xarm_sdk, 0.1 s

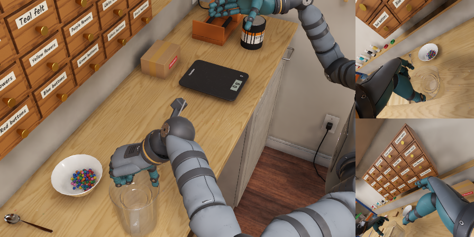R 470 -216 372, 26 95 -19, 96 -23 14, 96, tips 15 -12 123, 21 106 124, 4 106 125, -13 107 122, -28 104 102. L 507 242 189, 3 -1 -100, -97 -26 -2, 58, tips 15 3 125, 15 -96 125, 6 -43 75, -10 -40 65, -22 -39 59. Camera 179 647 883, 33 -63 -70, -89 -45 -1
right.set_servo_cartesian([470.2, -216.3, 372.0, 143.0, -76.2, 112.6])
right.set_gripper_position(850)
right.move_thumb(14.9, -12.0, 123.1)
right.move_index(21.1, 105.6, 124.2)
right.move_middle(3.9, 106.3, 125.3)
right.move_ring(-12.5, 106.7, 121.6)
right.move_little(-28.1, 104.3, 102.2)
left.set_servo_cartesian([506.6, 242.2, 189.5, -178.8, -1.1, -75.2])
left.set_gripper_position(510)
left.move_thumb(15.4, 2.7, 124.7)
left.move_index(15.3, -96.4, 125.3)
left.move_middle(6.4, -43.3, 74.6)
left.move_ring(-10.3, -40.3, 65.2)
left.move_little(-21.5, -39.3, 59.1)

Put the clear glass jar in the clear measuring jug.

right.set_servo_cartesian([469.9, -216.4, 372.1, 142.8, -76.1, 112.8])
left.set_servo_cartesian([500.9, 245.2, 196.5, -177.9, -2.2, -75.2])
left.set_gripper_position(513)
left.move_thumb(15.4, 2.9, 124.7)
left.move_index(15.4, -96.5, 125.3)
left.move_middle(6.5, -43.3, 74.8)
left.move_ring(-10.3, -40.3, 66.0)
left.move_little(-21.3, -39.3, 59.3)
